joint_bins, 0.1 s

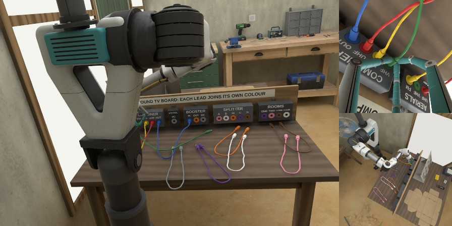R joints 76 1 -115 92 44 -65 -2, 565 199 66, 43 13 -89, -36 93 -4, 8, tips 0 -14 198, 8 7 198, -3 6 197. Torso joints 483. Base. Camera -497 -338 616, 87 29 -40, 27 -96 -11

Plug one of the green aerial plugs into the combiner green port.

128 127 129 125 130 128 127 41 128 128 128 128 128 128 128 128 128 128 128 128 128
